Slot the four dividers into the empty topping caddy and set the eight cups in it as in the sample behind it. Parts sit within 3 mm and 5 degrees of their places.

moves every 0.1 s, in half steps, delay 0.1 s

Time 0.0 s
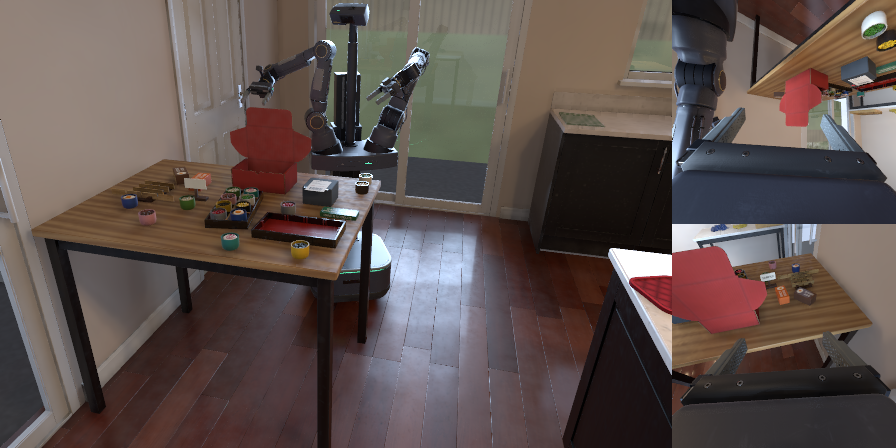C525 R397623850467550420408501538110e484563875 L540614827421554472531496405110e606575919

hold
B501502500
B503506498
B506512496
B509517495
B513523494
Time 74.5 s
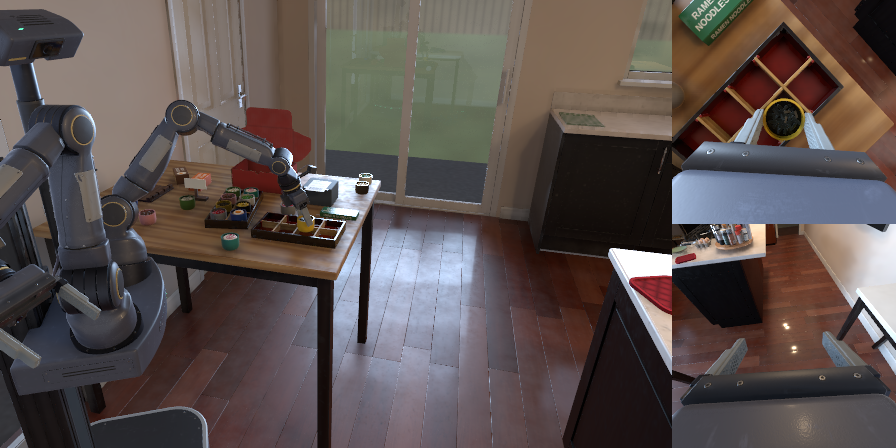C525 R399623402583550475471500404110e366563486 L476674621532593516544500410057e387586609

L500522500500500500510
hold
L497500500
hold
hold
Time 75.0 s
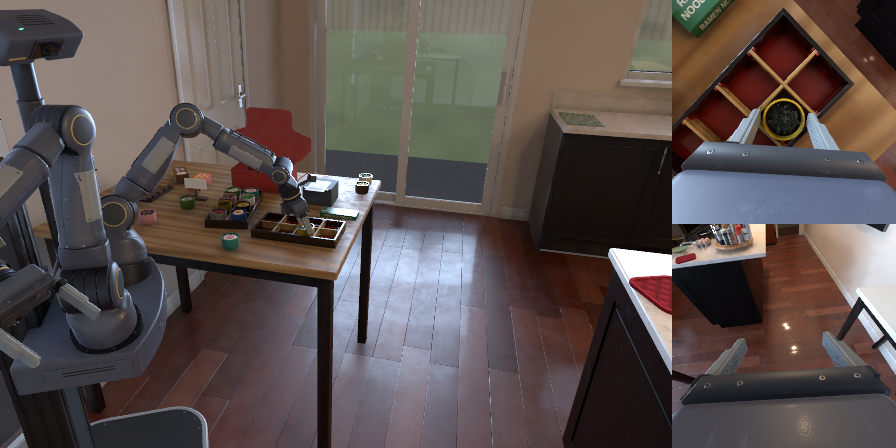C525 R399623402583550475471500404110e366563486 L476681621532593516543500410067e389588610

hold
L498482501499498498500
L496466505499494498509
L486462528502488499500
L476468555502482499500
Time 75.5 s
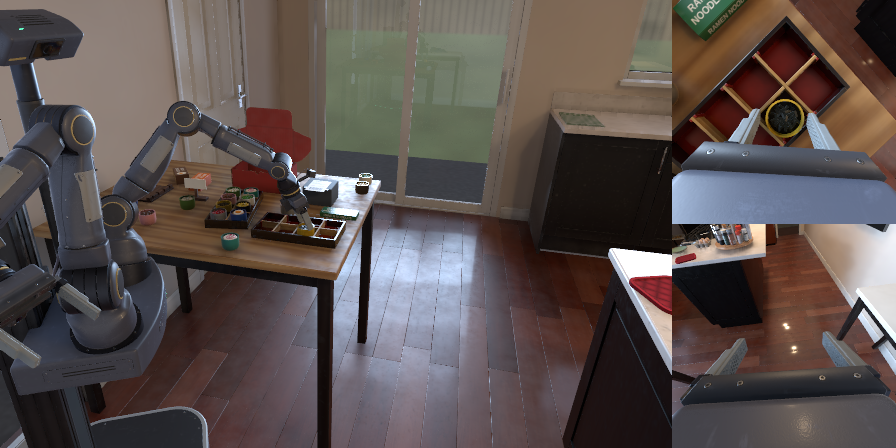C525 R399623402583550475471500404110e366563486 L476677622533593517546500411068e387586609

L468476578500482497500e471494524
L464482589500486497500
L461488596500488500500
L464490593500492500500
L463494594
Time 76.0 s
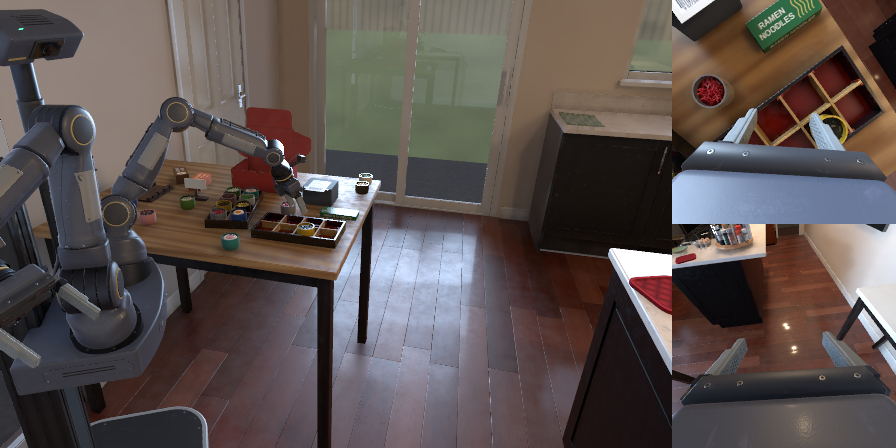C525 R399623402583550475471500404110e366563486 L468672642531593521557500418076e380585615

L462496593502498499500
L463502592
L465508588
L474514566
L484516542
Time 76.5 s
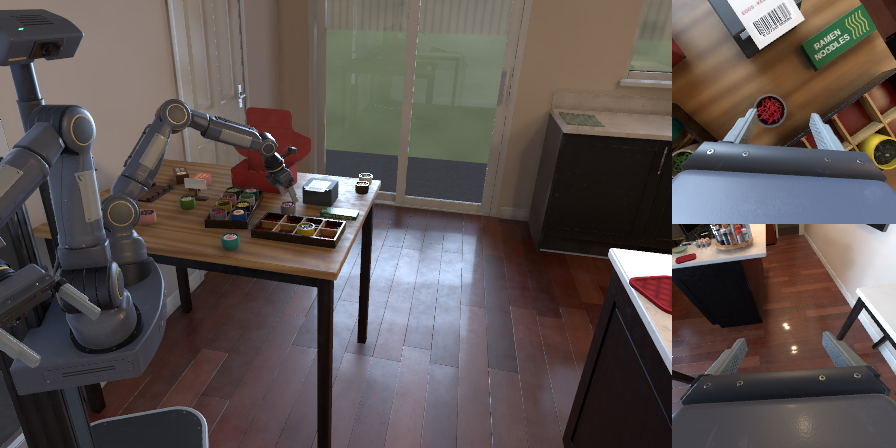C525 R399623402583550475471500404110e366563486 L458673669531592522559500419076e374588623

L490512520
L496502505
hold
hold
hold
hold
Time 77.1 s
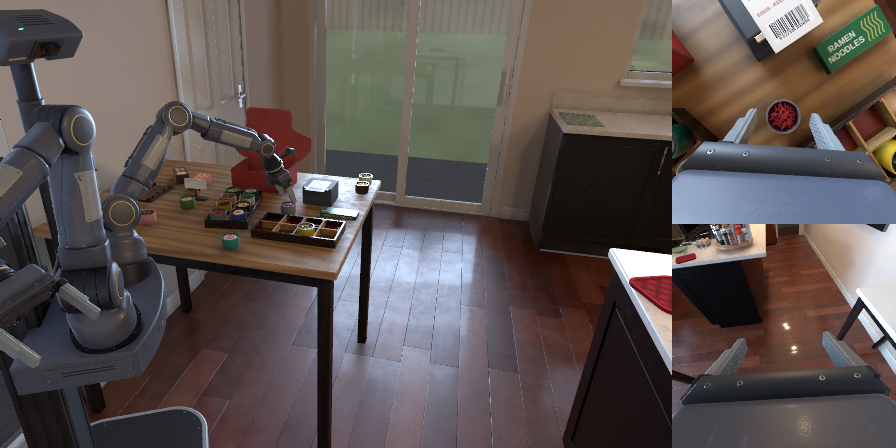C525 R399623402583550475471500404110e366563486 L456675673531592523559500419076e374590626

hold
L498498497
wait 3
L500516500
L498532501
L498538501
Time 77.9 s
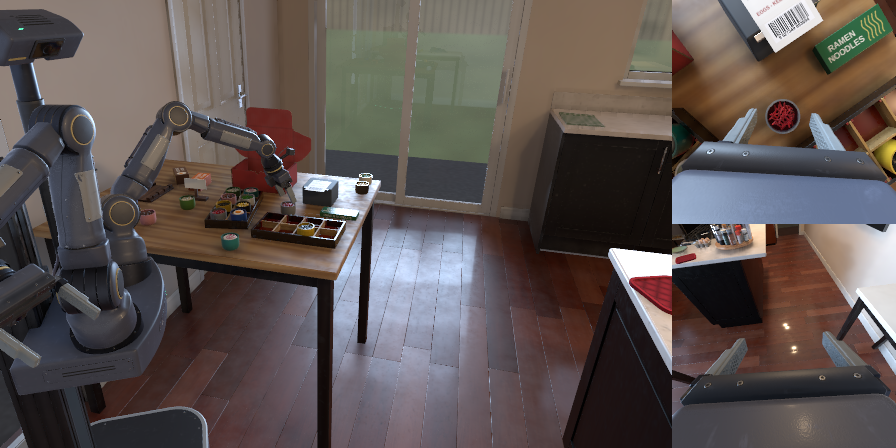C525 R399623402583550475471500404110e366563486 L456676673531592523559500419076e374591626

L500530500501500502477
L499518498
L499506498500500500500
hold
hold
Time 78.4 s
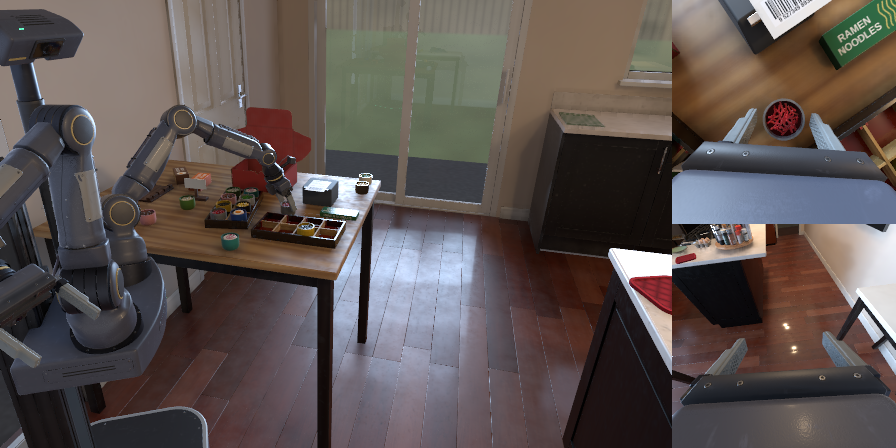C525 R399623402583550475471500404110e366563486 L456683673530593523559501419076e377593627

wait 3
L499498498500500500494
hold
hold
L501478494500502500500
L506458488500506500500
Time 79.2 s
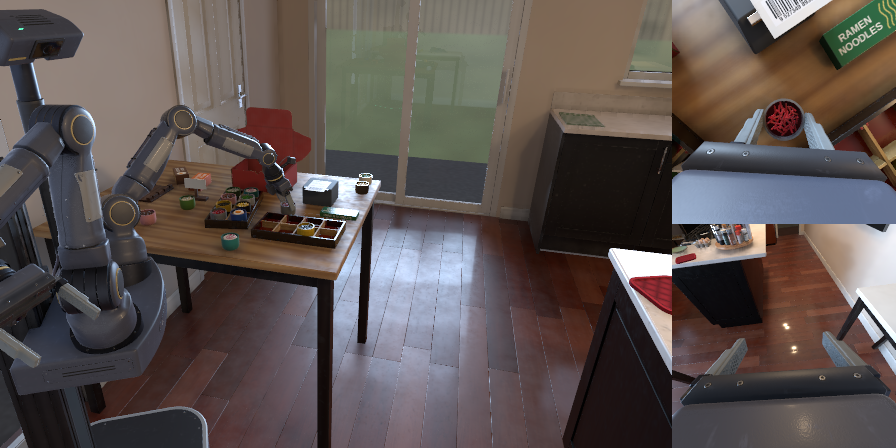C525 R399623402583550475471500404110e366563486 L456683673530593523559501419057e377593627

L521446467499508498500
L536448444499510498500
L547454426500512500500e512488479
L553464416500512500500
L554472415500510500500
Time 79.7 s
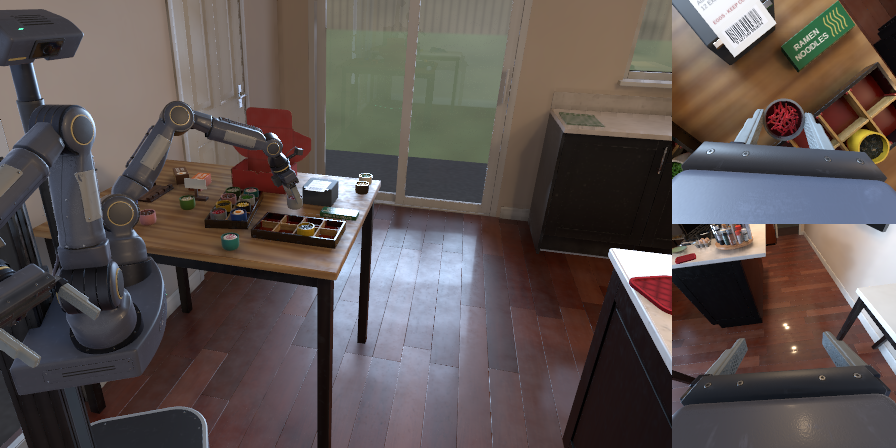C525 R399623402583550475471500404110e366563486 L465671660532593519552500414057e377590623

L554476415502508499500
L553478414502508499500
L552480412500508500500
L554484411499508498500
L556488411499508498500
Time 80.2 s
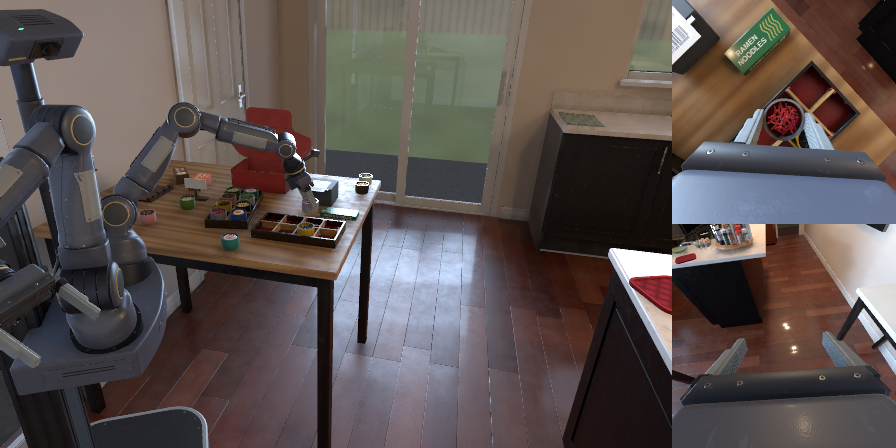C525 R399623402583550475471500404110e366563486 L481665637534593517545500411057e386589615

L552498415500510500500
L546506421500510500500
L535518442499510498500
L520524466499508498500
L505516486
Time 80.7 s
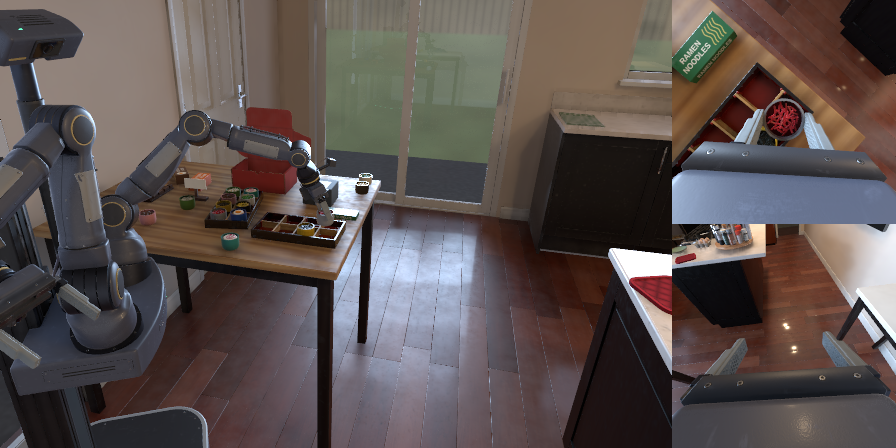C525 R399623402583550475471501404110e366563486 L493668618535593514537500407057e396593607

L499504496
hold
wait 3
L497498502
hold
hold
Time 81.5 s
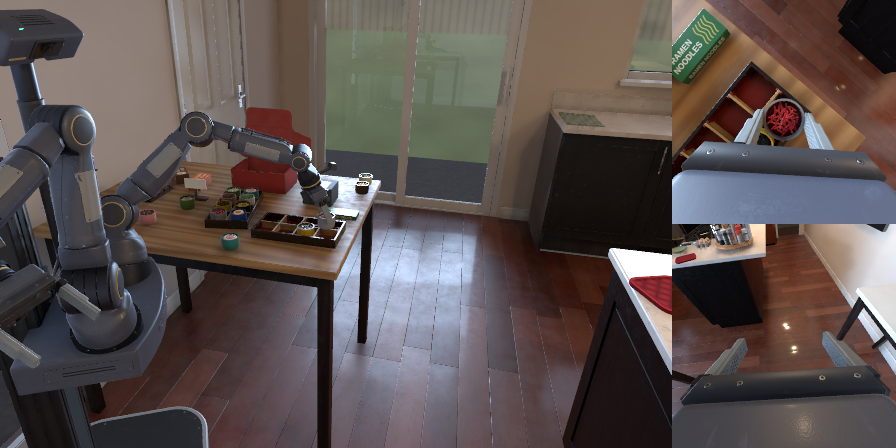C525 R399623402583550475471500404110e366563486 L494669617536592513536499407057e397594607

hold
L499516498503500500500
L500534497
L500544497
L499544498
L497534500
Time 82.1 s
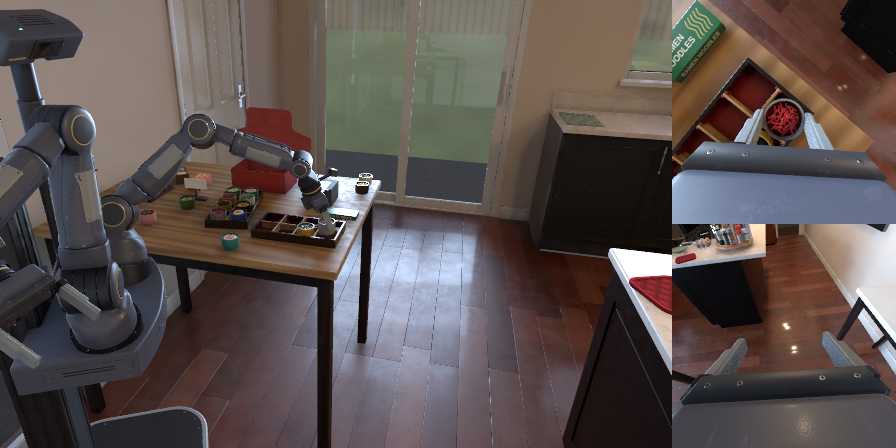C525 R399623402583550475471500404110e366563486 L494675617535592514536501407057e399595606

L497520500500502500510
L498508501
L498502501500500500500
hold
hold
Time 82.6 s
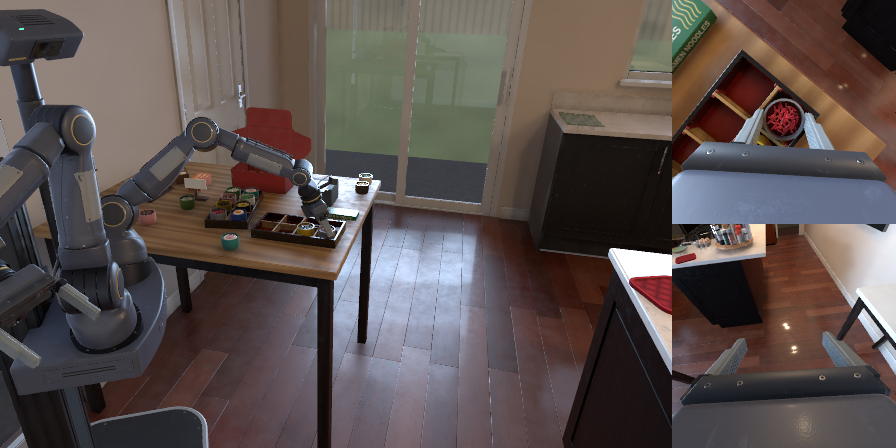C525 R399623402583550475471500404110e366563486 L494681617535593514535501406064e401597607

hold
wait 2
L497478500e492496506
L490456503500500500509
L467442517
L444442529
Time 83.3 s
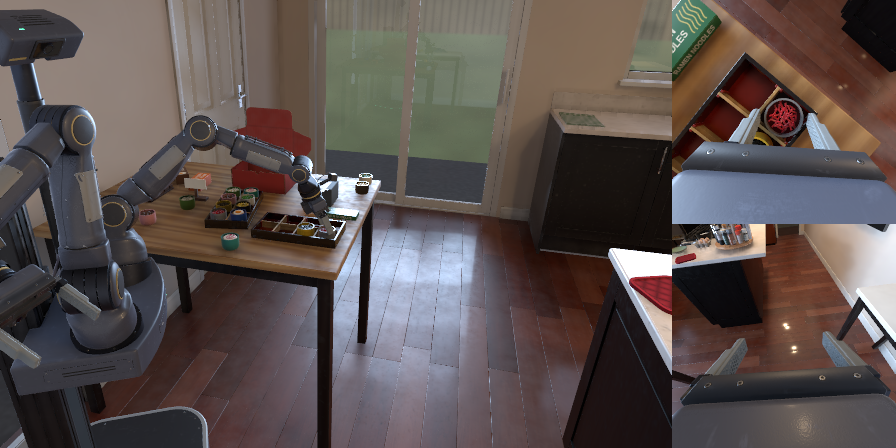C525 R399623402583550475471500404110e366563486 L493677617535593514536501407067e399596608

L425446543500498500500
L414452548500496500500
L410456549498492501500
L411460551500488503500
L410462554500486503500
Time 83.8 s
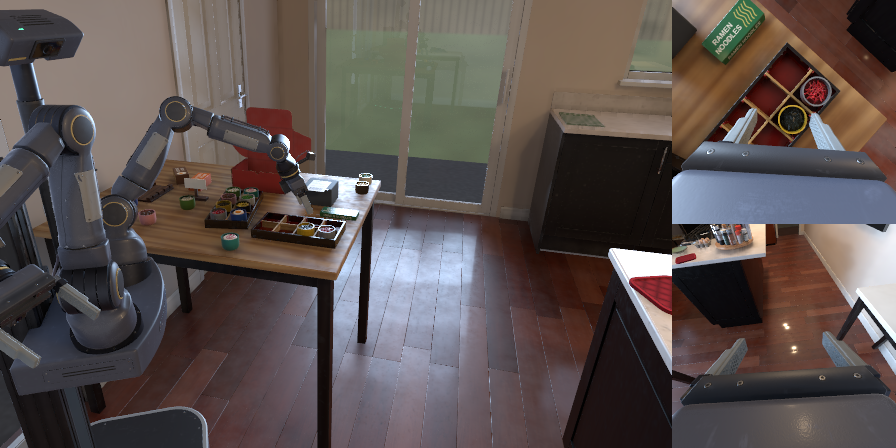C525 R399623402583550475471500404110e366563486 L474663628535592515539500408076e379583612

L409464552498484504500
L406466554498482504500
L412472550497482502500
L430486539498482501500
L453500527500484503500
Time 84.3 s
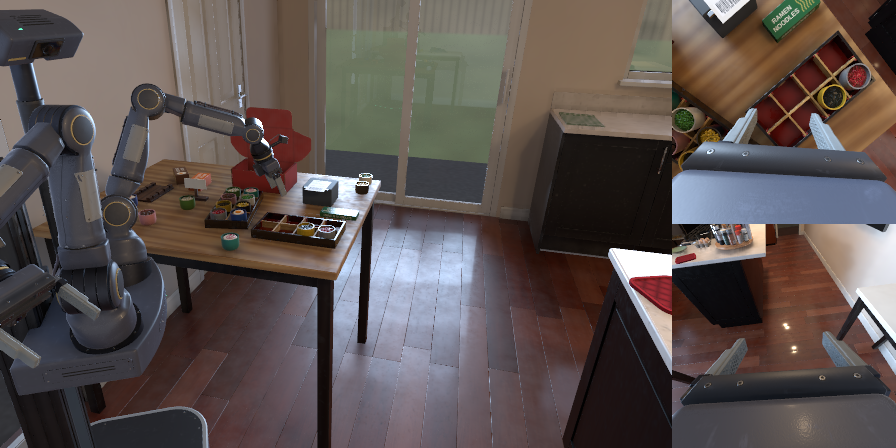C525 R399623402583550475471500404110e366563486 L450654642530593519552500415076e360574611

L478504514500490503500
L492500503
hold
hold
B500500501
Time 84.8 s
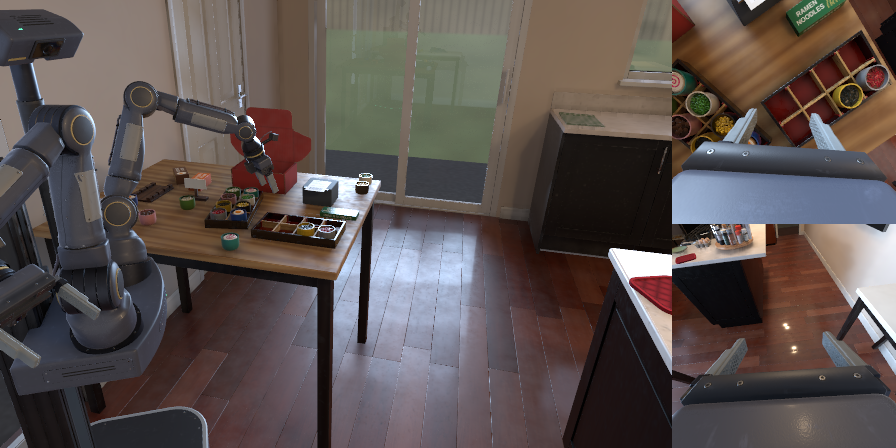C525 R399623402583550475471500404110e366563486 L443654646528594520559500419076e357573611

B501497507
B504492518
B507486531
B510481544
B513477555
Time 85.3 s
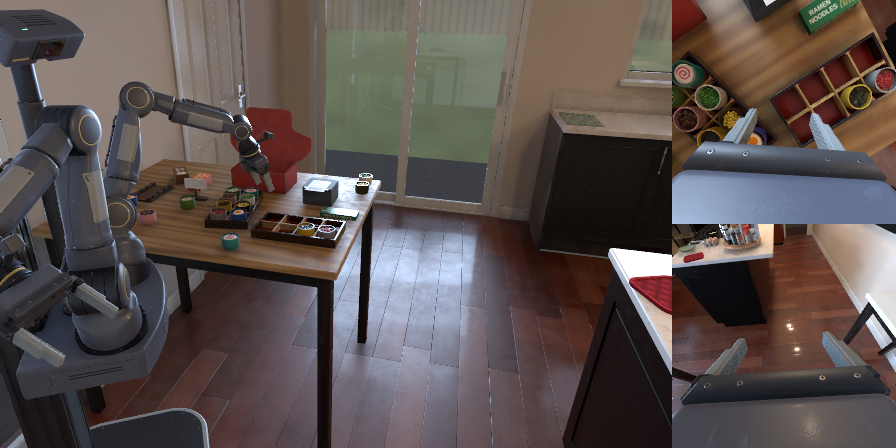C525 R410623403585550481478500403110e370563485 L437654649526594522564500423076e354573609

B515474562
B516471569
B517469574
B518469575
L500500500 B518469576
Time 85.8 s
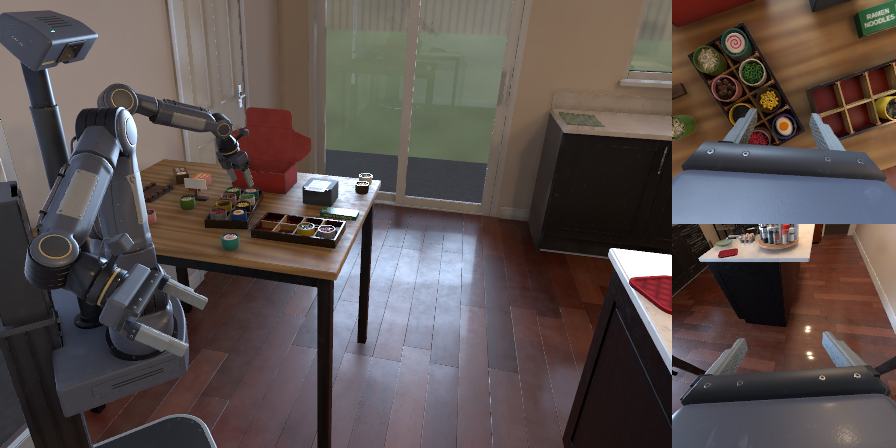C525 R450623412587550503503501400110e389563482 L415654657520594528581500441076e345573598

B517471572
B516472567
B514475559
B512479551
B509484539
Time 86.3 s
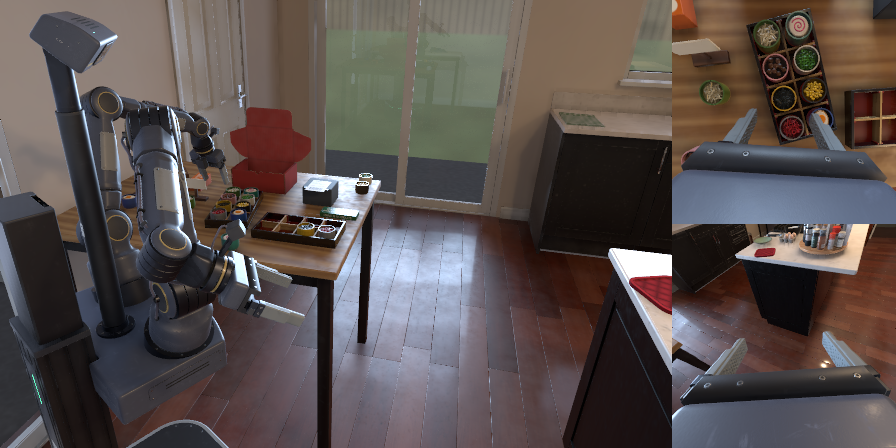C525 R486623431583550524527501404110e411563484 L392654660512594532593500463076e338573585

B506489526
B503494513
B503495509
B507490518
B514480533
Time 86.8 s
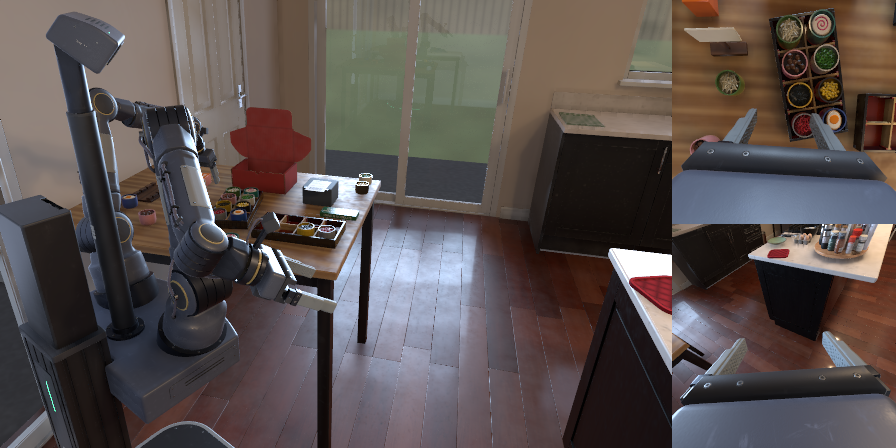C525 R496623439581550531535500406110e418563487 L384654660510594533596500471076e337573581

B521471548
B527465559
B530462565
B532460569
B532460570
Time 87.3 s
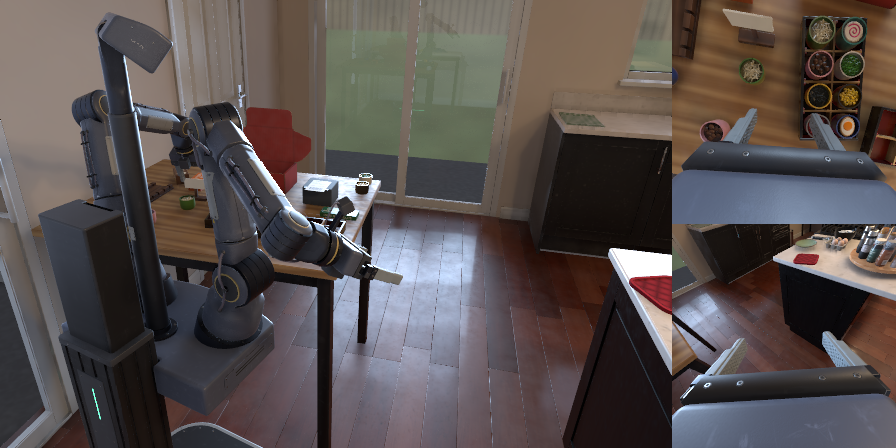C525 R528623465573550546553500415110e439563495 L373654659503594534600500491076e342573572

B529463564
B525468555
B518476542
B512484528
B505494511
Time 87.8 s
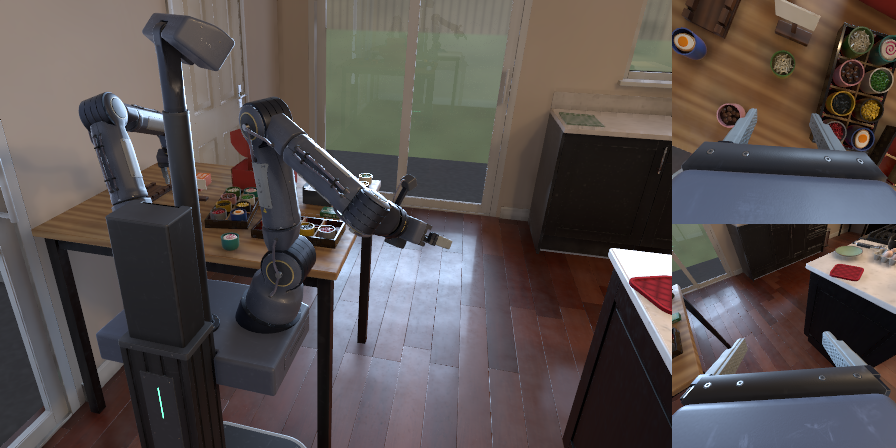C525 R553623498562550560569501428110e462563510 L362654656496594534599501511076e349573564

hold
hold
hold
hold
hold
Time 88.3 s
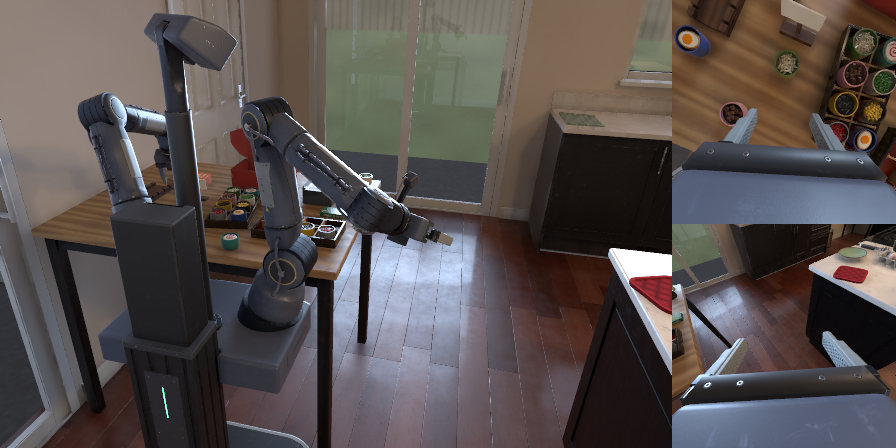C525 R554623500562550561570500429110e463563511 L361654656495594534599500512076e350573563

hold
hold
L498512511500504500500
L497528527502508499500
L493544555502508499500
L490554577503508500500
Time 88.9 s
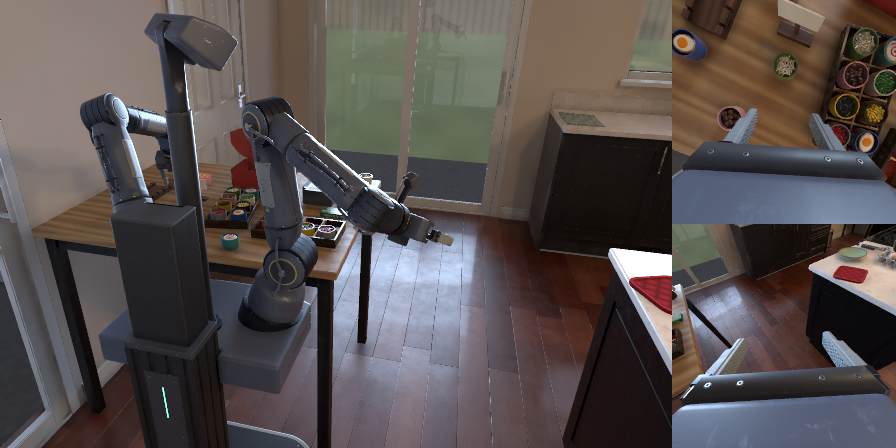C525 R554623500562550561570501429110e463563511 L361657659497594534600500509076e350575566

L489556590501506502500
L488554588500506500500
L491548572
L494538546
L498520521503500500500
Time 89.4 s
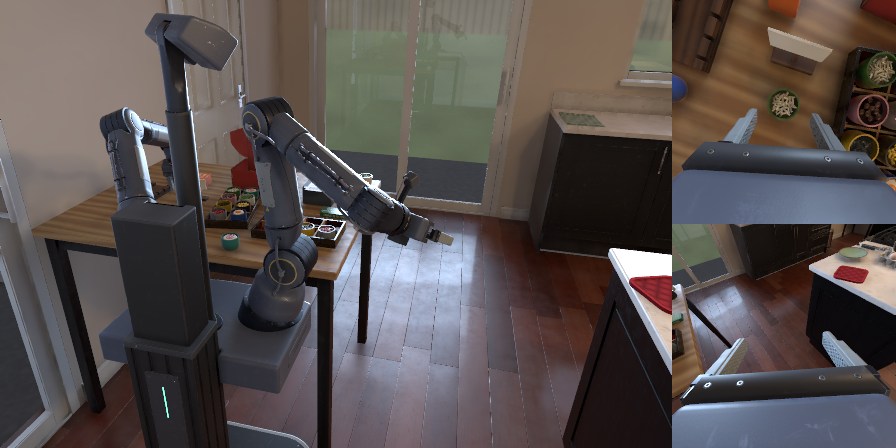C525 R554623500562550561570500429110e464563511 L358672680499594534600500504076e351589587

L499506506
L499498498
hold
hold
hold
hold
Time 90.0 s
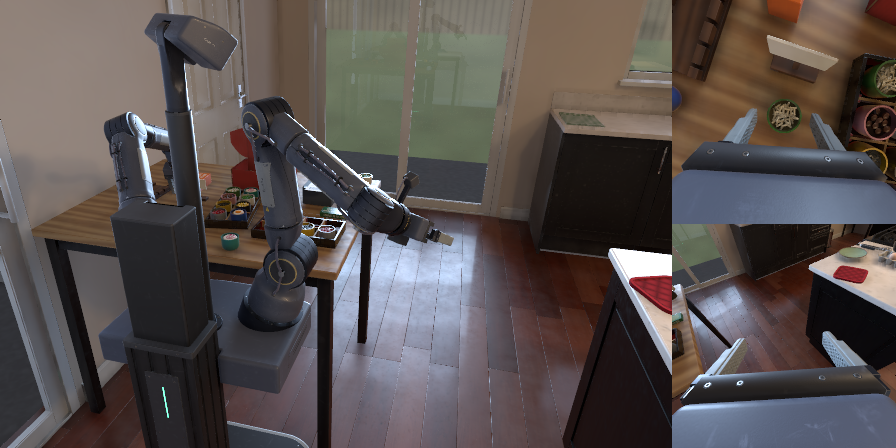C525 R554623500562550561570500429110e463563511 L358675684499594535600500504076e351592590

L503496498
hold
hold
hold
L499516498
L499534498
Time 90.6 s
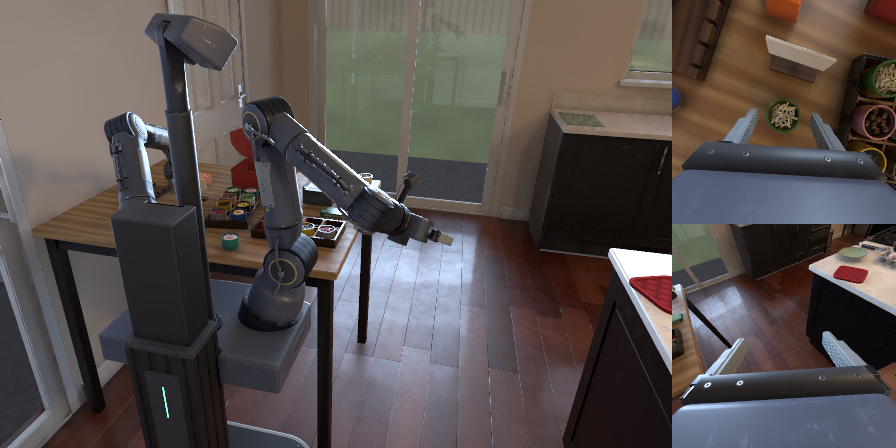C525 R554623500562550561570500429110e463563511 L358675684499594535600500504076e351592590

L499540498
L499530498502500499477
L499518498
L499506498
hold
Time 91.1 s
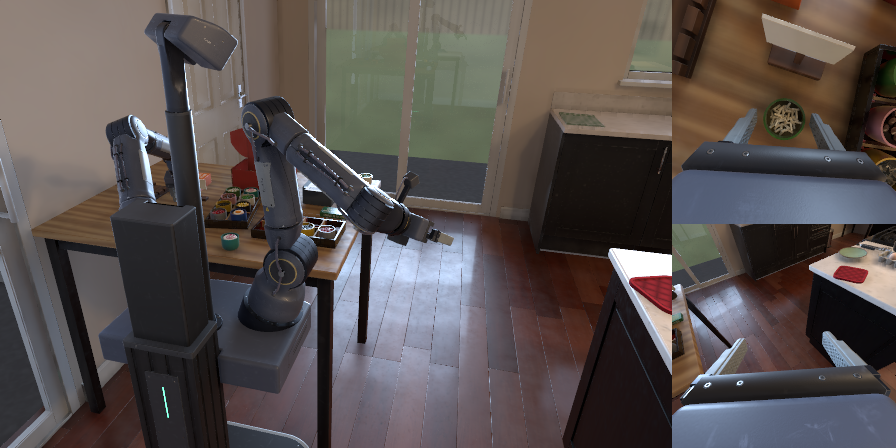C525 R554623500562550561570500429110e463563511 L358683684499593536600499503075e351594592

hold
L500498497
hold
L500498497500500500495
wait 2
L504474495500504500500
L512450489500512500500
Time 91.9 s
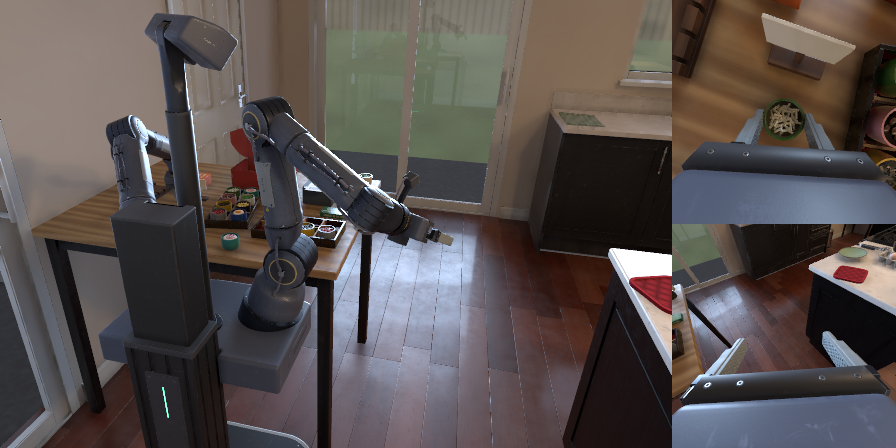C525 R554623500562550561570500429110e463563511 L358683683499593535600500503057e351594592

L535438474500520500500
L561440458500526500500
L580448446500526500500
L588458440500524500500
L588470440500520500500
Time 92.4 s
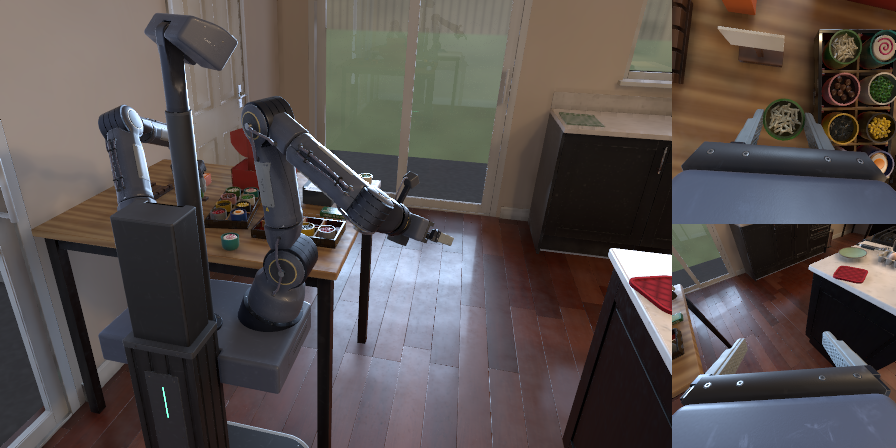C525 R554623500562550561570500429110e463563511 L372668674506593535599500483057e351586584

L591478438500518500500
L593484437500518500500
L594486436500518500500e512482479
L593488437498516501500
L593492437499516498500
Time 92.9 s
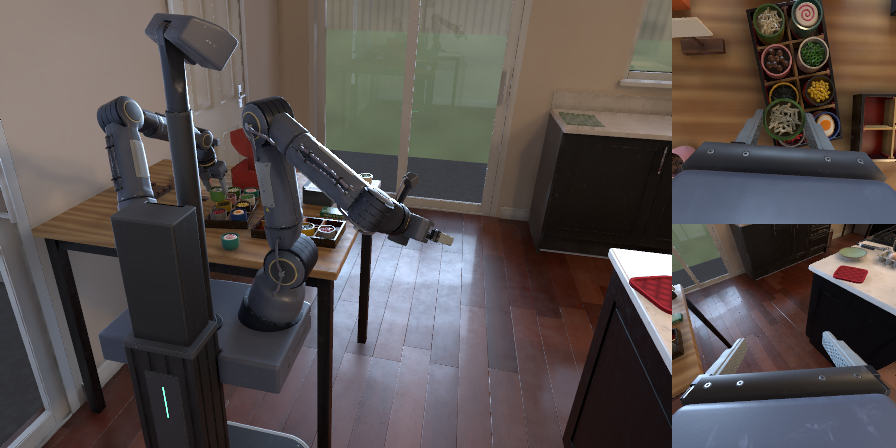C525 R554623500562550561570500429110e463563511 L394664660511593534595500468057e355578575

L592496440499516498500
L592500440500516500500
L591502438500514500500
L593506437500512500500
L593510437499508498500
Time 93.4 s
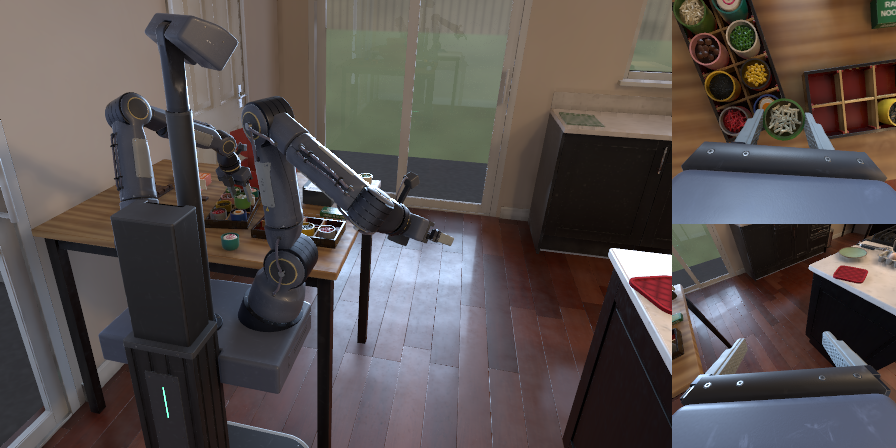C525 R554623500562550561570500429110e463563511 L420664644516593532589500455057e362575573

L591514441
L568518455
L548522467
L523514483
L505504494
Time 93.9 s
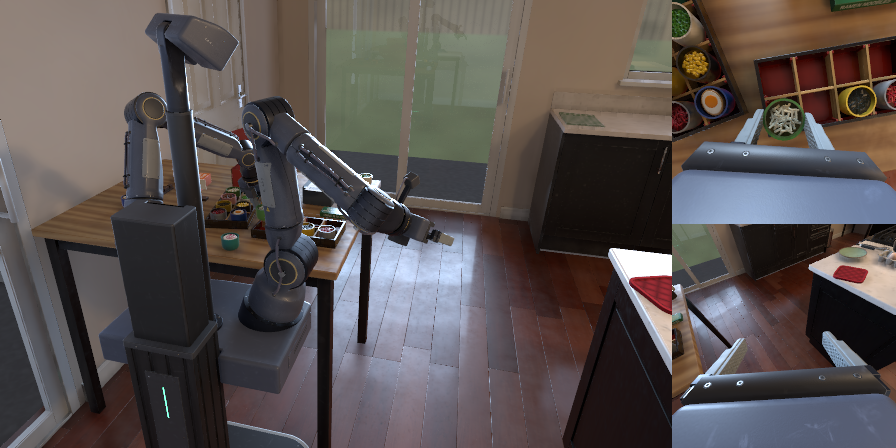C525 R554623500562550561570501429110e463563511 L441669630517594531588500452057e373575575

hold
hold
hold
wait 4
L497516500501500502500
L497536500501502502500
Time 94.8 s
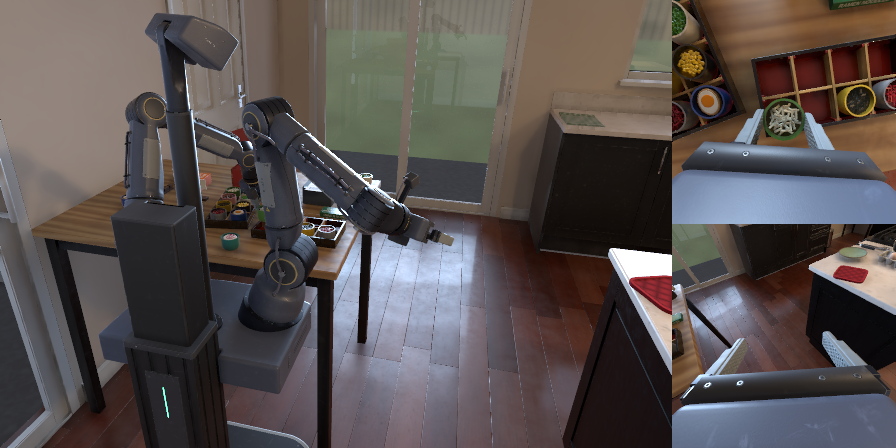C525 R554623500562550561570501429110e463563511 L441669630517594531588500452057e374575575

L497546500
L499544498
L499536498
L499522498502500499510
L499510498
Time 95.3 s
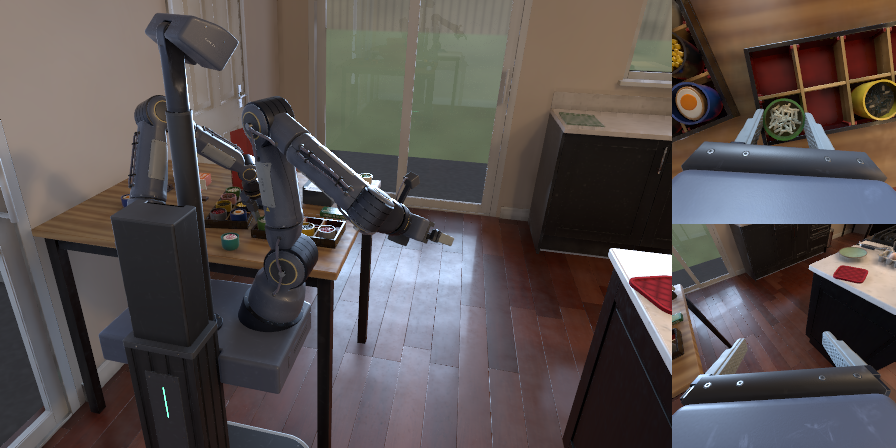C525 R554623500562550561570501429110e463563511 L441680630517593531587500451057e378577579

L499502498500500500500
hold
hold
hold
L496478498500496500500
L487460499500490500509
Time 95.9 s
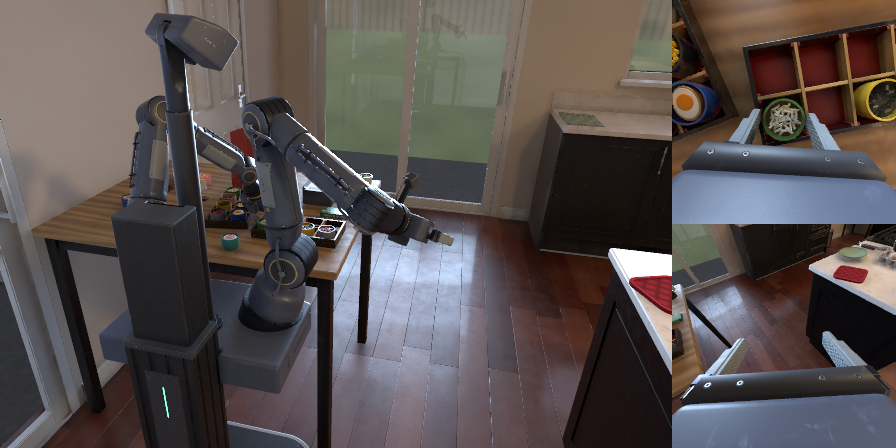C525 R554623500562550561570501429110e463563511 L441681630517593531587500451067e379578579

L461460504500480500500
L430470509500472500500
L405480513500472500500
L392486515500474500500
L387492516500478500500
